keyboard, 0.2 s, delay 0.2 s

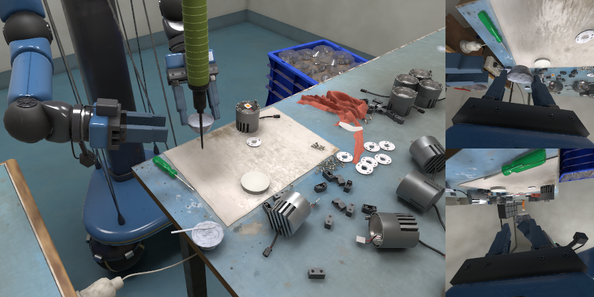R -122 378 532, 96 22 20, -22 11 97, 40. L -47 370 559, 18 76 -63, 96 0 28, 52. Camera 490, 0 63 78, 100 1 0

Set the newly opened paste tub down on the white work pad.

R> d3 f10 s18 k7 e5 j7 L> d11 f27 s14 i1 e2 x8
